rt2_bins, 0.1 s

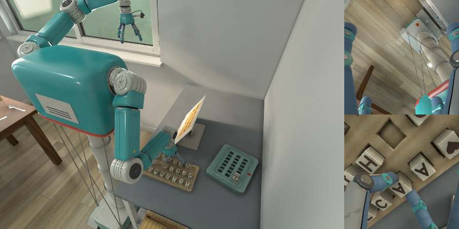R 89 -397 32, -1 0 -100, 100 0 -1, 20, tips 0 -17 123, 95 0 110, 0 16 123, -96 0 109. L 418 -16 567, 0 0 -100, 0 -100 0, 126, tips 0 73 123, 73 0 123, 0 -73 123, -73 0 123. Base. Camera -476 -656 894, 70 30 -65, 39 -92 0

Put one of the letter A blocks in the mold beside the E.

0 128 127 135 128 128 125 245 128 128 128 128 128 128 128 128 128 128 128 128 128 128 128 128 128 128 0 128 128 128 128 128 128 128 128 128 128 128 128 128 128 128
